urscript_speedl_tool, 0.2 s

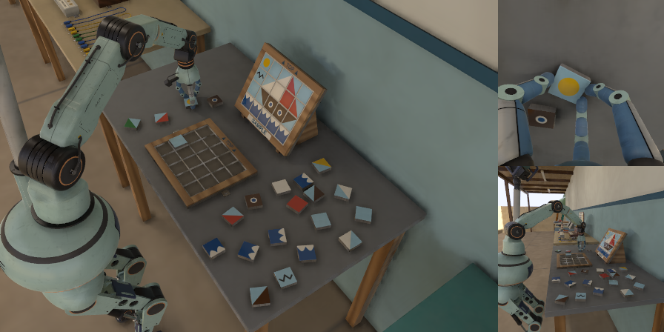R -220 1056 1316, 1 100 1, -25 0 97, 38, tips 0 -52 146, 12 8 147, -12 8 146. Base. Camera 1074, 1 74 67, 100 -1 0

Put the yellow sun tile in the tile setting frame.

speedl(in_tool([0.000, 0.000, 0.000, 0.00, 0.00, 0.00]), a=5)
rq_move(215)
set_thumb([0.000, 0.000, 0.000])
set_index([-0.003, -0.014, -0.008])
set_middle([0.000, -0.014, -0.003])
set_base([0.000, 0.000, 0.00])
